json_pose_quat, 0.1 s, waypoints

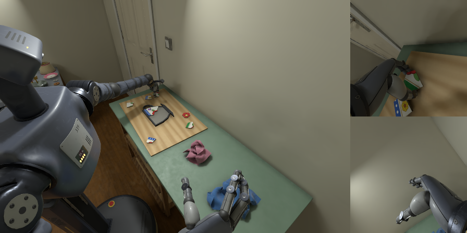R 498 -191 1255, 23 97 -5, 89 -19 41, 96, tips 15 -12 123, 21 106 124, 4 106 125, -13 107 122, -28 104 102. L 300 851 815, 0 -1 -100, -17 -99 0, 55, tips 15 -11 125, 24 -81 125, 6 -81 125, -10 -40 60, -22 -40 55. Camera 425 -370 1594, 2 76 -65, 100 -5 -3
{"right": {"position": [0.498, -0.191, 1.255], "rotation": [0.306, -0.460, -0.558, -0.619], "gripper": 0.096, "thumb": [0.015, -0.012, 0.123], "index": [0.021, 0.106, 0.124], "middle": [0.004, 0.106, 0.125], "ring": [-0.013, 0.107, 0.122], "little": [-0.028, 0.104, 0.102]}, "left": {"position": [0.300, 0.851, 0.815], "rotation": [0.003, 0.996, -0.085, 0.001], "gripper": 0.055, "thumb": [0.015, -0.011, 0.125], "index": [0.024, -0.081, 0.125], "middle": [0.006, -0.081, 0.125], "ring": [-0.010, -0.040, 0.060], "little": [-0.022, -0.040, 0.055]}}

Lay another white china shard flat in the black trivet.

{"right": {"rotation": [0.304, -0.462, -0.556, -0.620]}, "left": {"position": [0.300, 0.850, 0.820], "rotation": [0.001, 0.996, -0.088, 0.000], "gripper": 0.040, "thumb": [0.015, -0.016, 0.125], "index": [0.024, -0.078, 0.125], "middle": [0.006, -0.079, 0.124], "ring": [-0.010, -0.041, 0.059], "little": [-0.022, -0.041, 0.053]}}
